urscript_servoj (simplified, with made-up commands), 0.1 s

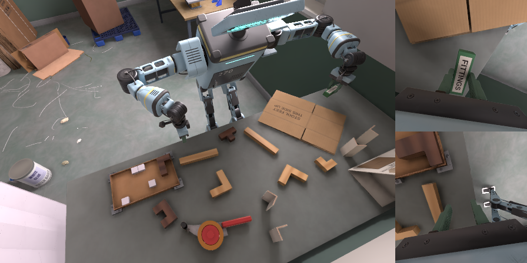R joints -17 94 40 125 89 -85 128, 373 -421 902, 0 -1 -100, -100 0 0, 44. L joints 112 91 -89 104 -91 85 -65, 397 546 889, 0 0 -100, -98 -21 0, 34. Torso joints 395. Base. Camera 919 -487 1731, -55 15 -82, 36 93 -6
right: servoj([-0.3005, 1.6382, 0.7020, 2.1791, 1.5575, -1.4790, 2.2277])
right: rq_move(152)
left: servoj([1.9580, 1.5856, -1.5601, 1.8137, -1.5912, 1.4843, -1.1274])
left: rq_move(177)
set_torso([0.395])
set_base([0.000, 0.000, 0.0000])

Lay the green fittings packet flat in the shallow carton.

right: servoj([-0.3007, 1.6370, 0.7017, 2.1778, 1.5573, -1.4788, 2.2256])
left: servoj([1.9586, 1.5850, -1.5593, 1.8150, -1.5918, 1.4859, -1.1256])
left: rq_move(192)
set_base([0.001, -0.011, -0.0036])
